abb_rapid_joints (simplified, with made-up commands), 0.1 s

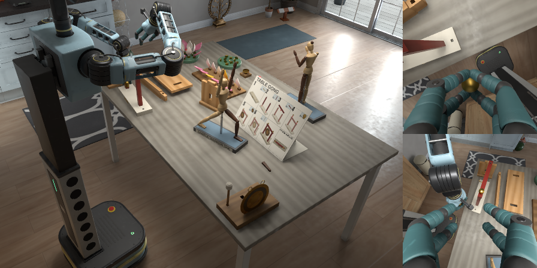R joints 84 23 -66 91 -76 78 -120, 460 66 529, -8 62 -78, 99 13 0, 44, tips 19 -30 130, 19 30 131, -19 30 131, -19 -30 131. L joints 79 51 -101 119 -106 77 -52, 388 165 268, 1 0 -100, -53 -85 0, 0, tips 19 6 130, 19 -6 130, -19 -6 129, -19 7 129. Torso joints 920. Base. Camera -455 -1384 1266, 53 58 -62, 75 -66 1
T_ROB_R: MoveAbsJ [84.2,22.9,-66.1,91.0,-76.0,78.0,-120.1], v10, fine, tool0;
T_ROB_R: g_MoveTo 43.8;
T_ROB_R: Set_thumb [18.5,-30.2,130.5];
T_ROB_R: Set_index [18.6,29.7,130.9];
T_ROB_R: Set_middle [-18.6,29.9,130.8];
T_ROB_R: Set_ring [-18.6,-30.0,130.7];
T_ROB_L: MoveAbsJ [79.3,51.4,-100.9,119.4,-106.1,76.5,-51.7], v10, fine, tool0;
T_ROB_L: g_MoveTo 0.0;
T_ROB_L: Set_thumb [19.1,6.0,130.1];
T_ROB_L: Set_index [18.6,-5.7,130.3];
T_ROB_L: Set_middle [-18.6,-5.9,129.2];
T_ROB_L: Set_ring [-18.6,7.3,129.4];
Set_torso [919.9];
Set_base [0.0,0.0,0.0];

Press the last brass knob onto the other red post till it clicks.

T_ROB_R: g_MoveTo 44.2;
T_ROB_R: Set_middle [-18.6,30.7,130.7];
T_ROB_R: Set_ring [-18.6,-30.6,130.6];
T_ROB_L: MoveAbsJ [82.4,61.1,-98.1,119.6,-101.0,78.7,-56.0], v400, fine, tool0;
T_ROB_L: Set_thumb [18.1,-4.6,125.1];
T_ROB_L: Set_index [18.6,10.8,121.3];
T_ROB_L: Set_middle [-18.6,7.8,121.7];
T_ROB_L: Set_ring [-18.6,-7.1,121.9];
Set_base [0.0,0.1,0.0];
